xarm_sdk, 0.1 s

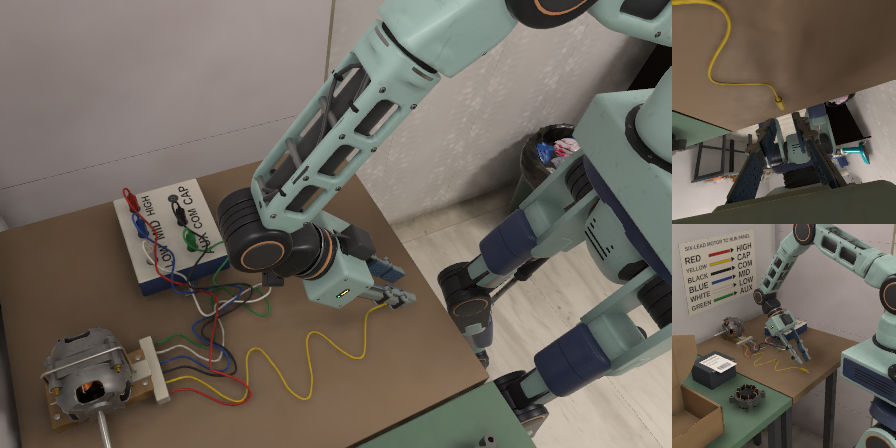R 401 31 58, -71 -5 -71, 7 -100 0, 30. Base. Camera 641 377 705, -22 -57 -79, -96 25 10
arm.set_servo_cartesian([400.6, 31.4, 57.6, 179.9, 45.0, 4.2])
arm.set_gripper_position(187)
base.move(0.0, 0.0, 0.0)

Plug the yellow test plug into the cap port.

arm.set_servo_cartesian([400.3, 31.3, 53.8, 179.9, 44.5, 4.1])
base.move(-0.1, 0.0, 0.0)
